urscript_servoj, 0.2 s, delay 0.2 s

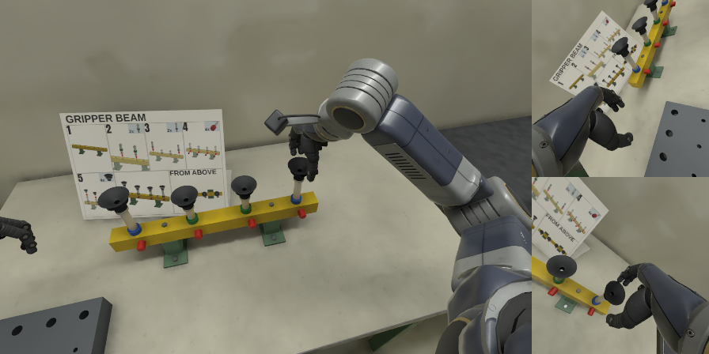R joints 44 75 -56 112 53 -104 46, 488 -186 258, 1 -2 -100, 100 1 1, 67, tips 15 6 124, 24 88 125, 6 88 125, -10 41 66, -21 39 60. L joints 87 70 -65 97 94 -86 -34, 422 382 192, 0 0 -100, -77 64 0, 52, tips 15 -13 124, 24 -81 125, 6 -80 125, -10 -40 66, -21 -39 60. Torso joints 573. Base. Head -13 45. Camera 113 -17 617, 69 -16 -71, -23 -97 0
servoj([0.7690, 1.3113, -0.9801, 1.9546, 0.9200, -1.8223, 0.8039]) # right
rq_move(77) # right
set_thumb([0.015, 0.006, 0.124]) # right
set_index([0.024, 0.088, 0.125]) # right
set_middle([0.006, 0.088, 0.125]) # right
set_ring([-0.010, 0.041, 0.066]) # right
set_little([-0.021, 0.039, 0.060]) # right
servoj([1.5195, 1.2247, -1.1331, 1.6931, 1.6352, -1.4988, -0.6011]) # left
rq_move(116) # left
set_thumb([0.015, -0.013, 0.124]) # left
set_index([0.024, -0.081, 0.125]) # left
set_middle([0.006, -0.080, 0.125]) # left
set_ring([-0.010, -0.040, 0.066]) # left
set_little([-0.021, -0.039, 0.060]) # left
set_torso([0.573])
set_base([0.000, 0.000, 0.0000])
set_head([-0.2271, 0.7837])

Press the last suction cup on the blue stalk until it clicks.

servoj([0.8710, 1.3286, -1.0801, 2.0449, 0.9865, -1.7495, 0.8882]) # right
rq_move(76) # right
set_thumb([0.015, 0.005, 0.124]) # right
set_little([-0.021, 0.039, 0.059]) # right
servoj([1.5180, 1.2255, -1.1332, 1.6914, 1.6352, -1.4985, -0.6010]) # left
rq_move(117) # left
set_thumb([0.015, -0.014, 0.124]) # left
set_base([0.000, 0.000, 0.0001])
set_head([-0.2254, 0.7839])
